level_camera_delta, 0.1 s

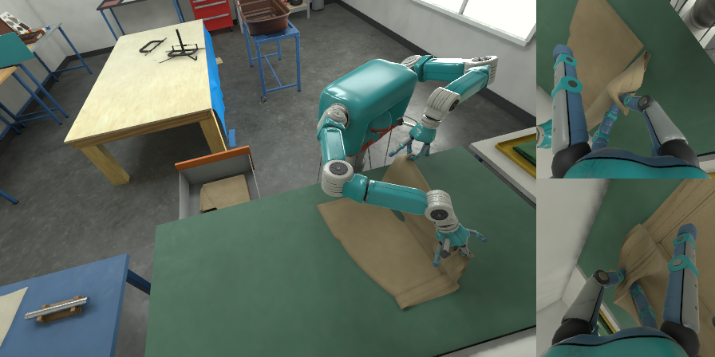R 512 812 326, 49 81 -32, -11 42 90, 1, tips 0 -6 123, 84 0 118, 0 8 122, -75 0 122. L 449 711 668, -26 95 -17, -23 11 97, 1, tips 0 -1 121, 85 0 118, 0 -15 122, -83 0 119. Base. Camera 1190, -9 76 65, 99 12 0

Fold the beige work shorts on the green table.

R500500500500500500499t500525481i501500500m500468473r500500500 L500500500500500500499t500480483i500500500m500532476r498500498 B500500500
